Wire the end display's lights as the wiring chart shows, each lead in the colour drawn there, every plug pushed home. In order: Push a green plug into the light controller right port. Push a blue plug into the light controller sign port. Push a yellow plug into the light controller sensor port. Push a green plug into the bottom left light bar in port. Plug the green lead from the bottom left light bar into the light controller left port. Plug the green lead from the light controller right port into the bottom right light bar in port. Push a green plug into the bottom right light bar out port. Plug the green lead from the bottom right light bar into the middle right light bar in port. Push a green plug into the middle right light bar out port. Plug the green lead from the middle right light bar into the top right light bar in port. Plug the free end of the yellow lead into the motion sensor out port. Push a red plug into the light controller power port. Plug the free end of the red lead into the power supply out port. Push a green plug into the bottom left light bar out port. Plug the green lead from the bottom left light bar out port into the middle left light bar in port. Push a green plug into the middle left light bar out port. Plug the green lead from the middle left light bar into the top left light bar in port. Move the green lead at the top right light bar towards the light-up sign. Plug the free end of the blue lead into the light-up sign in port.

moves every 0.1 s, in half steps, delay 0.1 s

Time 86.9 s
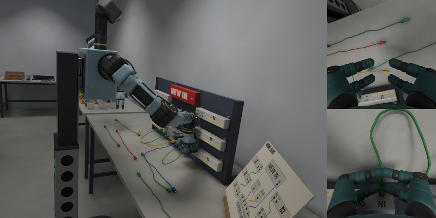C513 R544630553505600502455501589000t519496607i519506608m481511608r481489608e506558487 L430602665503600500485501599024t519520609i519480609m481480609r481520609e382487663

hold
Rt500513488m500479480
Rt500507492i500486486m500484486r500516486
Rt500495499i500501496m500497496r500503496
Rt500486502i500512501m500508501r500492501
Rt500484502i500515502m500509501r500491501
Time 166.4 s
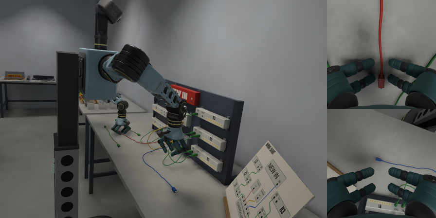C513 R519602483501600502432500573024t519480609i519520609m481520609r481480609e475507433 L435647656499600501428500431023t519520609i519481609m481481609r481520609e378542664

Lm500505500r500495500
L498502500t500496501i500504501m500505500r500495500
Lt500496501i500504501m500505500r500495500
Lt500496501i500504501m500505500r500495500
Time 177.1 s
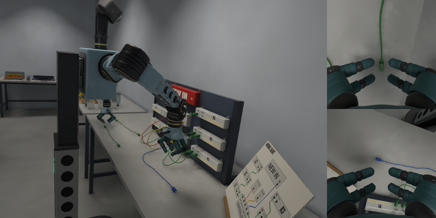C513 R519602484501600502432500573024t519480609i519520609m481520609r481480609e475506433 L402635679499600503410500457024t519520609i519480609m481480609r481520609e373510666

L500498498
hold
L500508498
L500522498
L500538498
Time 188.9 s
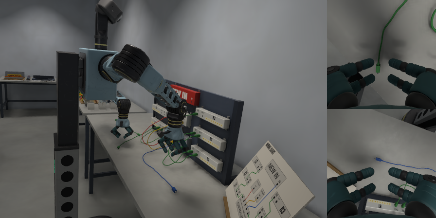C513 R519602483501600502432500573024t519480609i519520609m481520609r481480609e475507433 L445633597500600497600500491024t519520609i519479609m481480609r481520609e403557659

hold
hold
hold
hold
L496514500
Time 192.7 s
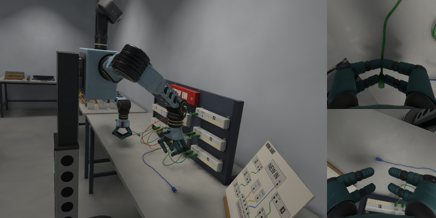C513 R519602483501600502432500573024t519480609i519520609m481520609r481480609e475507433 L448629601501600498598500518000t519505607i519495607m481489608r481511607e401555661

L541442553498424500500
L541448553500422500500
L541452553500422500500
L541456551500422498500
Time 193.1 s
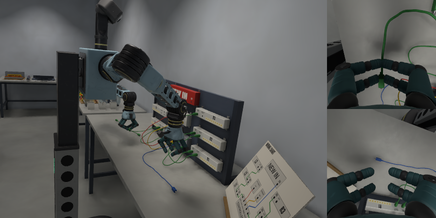C513 R519602483501600502432500573024t519480609i519520609m481520609r481480609e475507433 L455619610501600497581500559000t519505607i519495607m481489608r481511607e400550663

L539460552500424498500
L541462551500424498500
L547464551500424500500
L552466550500424500500
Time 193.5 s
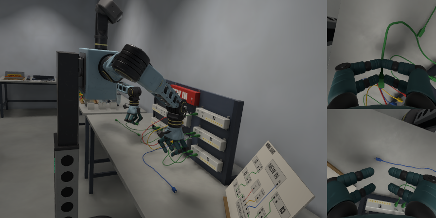C513 R519602483501600502432500573024t519480609i519520609m481520609r481480609e475507433 L463613619503600498547500588000t519505607i519495607m481489608r481511607e400548665

L560466547502424498500
L564468547502424498500
L572470544502424498500
L578472547502424498500
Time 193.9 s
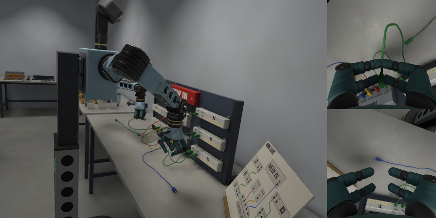C513 R519602483501600502432500573024t519480609i519520609m481520609r481480609e475507433 L473607627504600500504500600000t519505607i519495607m481489608r481511607e405549664

L588476548500428498500
L592482547500434498500
L582488540502452498500
L564494532502470498500
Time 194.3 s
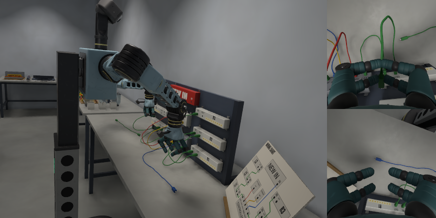C513 R519602483501600502432500573024t519480609i519520609m481520609r481480609e475506433 L488604635504600501464500593000t519505607i519495607m481489608r481511607e416552661

L539498519
hold
hold
hold
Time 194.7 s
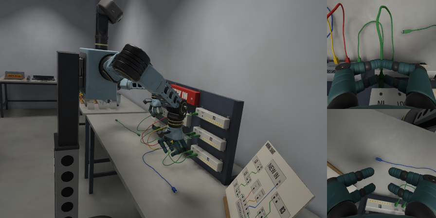C513 R519602483501600502432500573024t519480609i519520609m481520609r481480609e475506433 L495603638504600502455500589000t519505607i519495607m481489608r481511607e420552659

hold
hold
L505498505500502500500
L513496508500504500500
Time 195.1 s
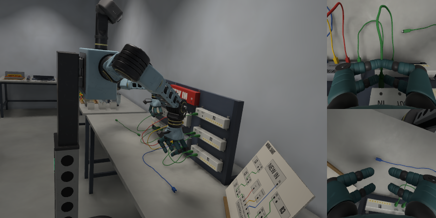C513 R519602483501600502432500573024t519480609i519520609m481520609r481480609e475506433 L495603638504600502456500590000t519505607i519495607m481489608r481511607e420552659

L517496510
L515496508
L513498508
L511498507
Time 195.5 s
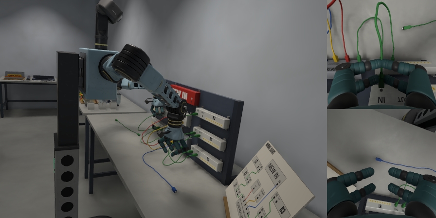C513 R519602483501600502432500573024t519480609i519520609m481520609r481480609e475506433 L498603639504600502457500590000t519505607i519495607m481489608r481511607e422552659

L511500507
L511500507
L513500508500500500500
L515500510
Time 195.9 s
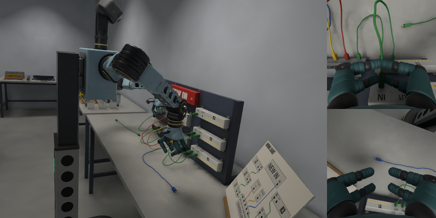C513 R518602483502600502432500573024t519480609i519520609m481520609r481480609e475506433 L500603640504600502457500590000t519505607i519495607m481489608r481511607e424552658

L517500510
L518500512
hold
hold
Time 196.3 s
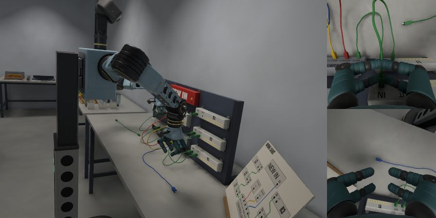C513 R518602483502600502432500573024t519480609i519520609m481520609r481480609e475507433 L501603641504600502457500590000t519505607i519495607m481489608r481511607e425551657

L505500505
L500500502
L498500502
hold
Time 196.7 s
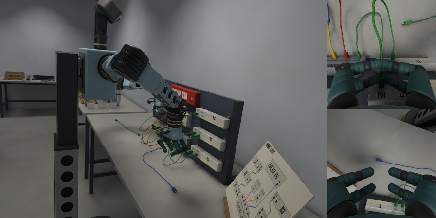C513 R518602483502600502432500573024t519480609i519520609m481520609r481480609e475507433 L501603641504600502457500590000t519505607i519495607m481489608r481511607e425552658

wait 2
Lt500487489m500521480r500480480
Lt500493493i500512488m500515486r500485487
Lt500505499i500498497m500503496r500498496
Lt500514502i500486502m500492501r500508501
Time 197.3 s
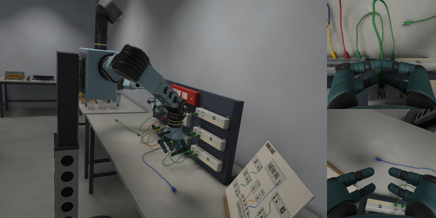C513 R519602483501600502432500573024t519480609i519520609m481520609r481480609e475507433 L501603641504600502457500590000t519506606i519495607m481488608r481511607e425552658

Lt500515503i500484503m500491502r500509502
Lt500514503i500484503m500490502r500510502
L498498500t500505501i500492501m500494501r500505501
Li500498500m500498500
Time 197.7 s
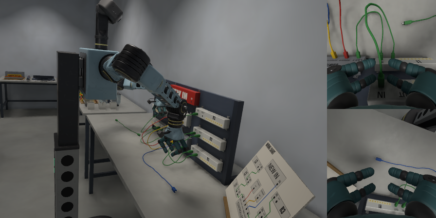C513 R519602483501600502432500573024t519480609i519520609m481520609r481480609e475506433 L502603641504600502457500590026t519522609i519479609m481479609r481521609e425551658

L494496499m500501500
L488484497t500499500r500499500
L477470497500504500500
L450460502500518500500
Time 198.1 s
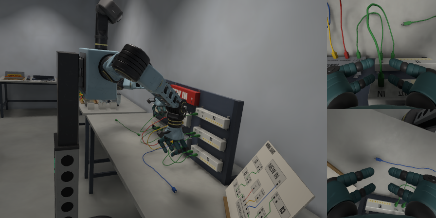C513 R519602483501600502432500573024t519480609i519520609m481520609r481480609e475506433 L500601641504600502458500591025t519520609i519479609m481480609r481520609e424551658

L421462512498534500500
L402480524498552502500
L397504533498562502500
L404526538498570502500
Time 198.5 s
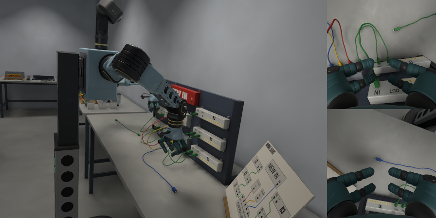C513 R518602483501600502432500573024t519480609i519520609m481520609r481480609e475506433 L485597645505600501486500599024t519520609i519480609m481480609r481520609e411547665

L414540541498572502500
L427550543500572502500
L439558542500572502500
L456570538500572502500
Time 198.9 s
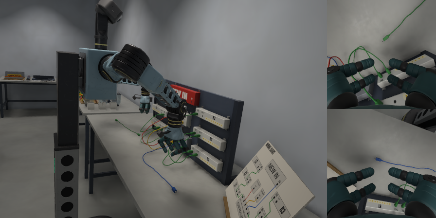C513 R519602483501600502432500573024t519480609i519520609m481520609r481480609e475506433 L474605651504600499523500597024t519520609i519480609m481480609r481520609e397541668

L470580532500572502500
L475586527500572502500
L473590525502570500500
L467592528502568500500
